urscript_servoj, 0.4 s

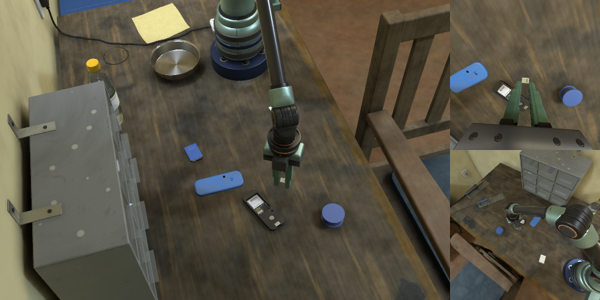R joints 4 44 86 49 28, 482 -30 52, 0 0 -100, 53 85 0, 15. Camera 1117 -263 1067, -60 10 -79, 25 97 -7
servoj([0.0631, 0.7755, 1.5020, 0.8628, 0.4969])
rq_move(207)

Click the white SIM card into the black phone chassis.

servoj([0.1652, 0.8680, 1.3731, 0.8935, 0.9000])
rq_move(208)
